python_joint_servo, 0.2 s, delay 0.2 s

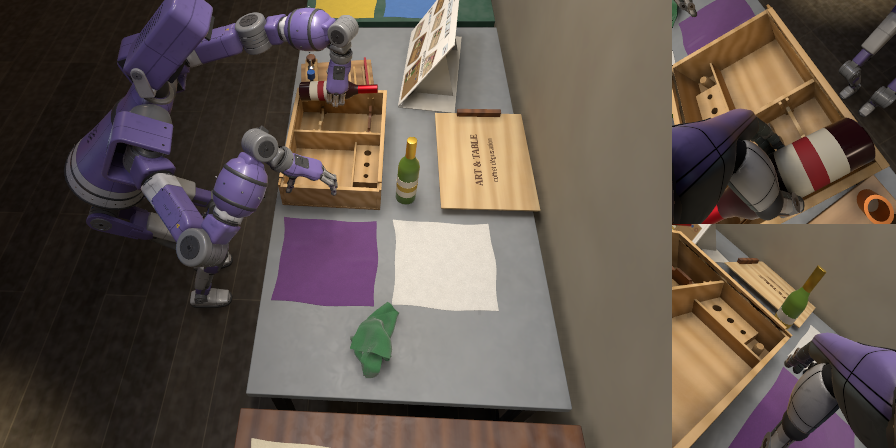R joints 93 62 -28 119 65 -99 38, 515 -290 150, 0 0 -100, 100 0 0, 96, tips 15 -12 123, 21 106 124, 4 106 125, -13 107 122. L joints 137 5 -86 36 100 -106 -64, 613 91 148, -3 54 -84, 17 83 53, 53, tips 15 -15 124, 21 -83 125, 4 -82 125, -12 -82 122. Torso joints 291. Base. Camera 541 -1133 1202, 2 56 -83, 99 -10 -4
right.servo_j([1.622, 1.086, -0.484, 2.072, 1.137, -1.720, 0.671])
right.gripper.move(0.096)
right.move_thumb(0.015, -0.012, 0.123)
right.move_index(0.021, 0.106, 0.124)
right.move_middle(0.004, 0.106, 0.125)
right.move_ring(-0.013, 0.107, 0.122)
left.servo_j([2.384, 0.092, -1.498, 0.629, 1.746, -1.856, -1.114])
left.gripper.move(0.053)
left.move_thumb(0.015, -0.015, 0.124)
left.move_index(0.021, -0.083, 0.125)
left.move_middle(0.004, -0.082, 0.125)
left.move_ring(-0.012, -0.082, 0.122)
torso.move(0.291)
base.move(0.000, 0.000, 0.000)

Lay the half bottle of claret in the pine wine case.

right.servo_j([1.622, 1.087, -0.483, 2.074, 1.138, -1.721, 0.672])
left.servo_j([2.369, 0.088, -1.498, 0.627, 1.741, -1.854, -1.110])
left.gripper.move(0.037)
left.move_thumb(0.021, -0.067, 0.102)
left.move_index(0.020, -0.049, 0.117)
left.move_middle(0.005, -0.063, 0.120)
left.move_ring(-0.012, -0.075, 0.121)
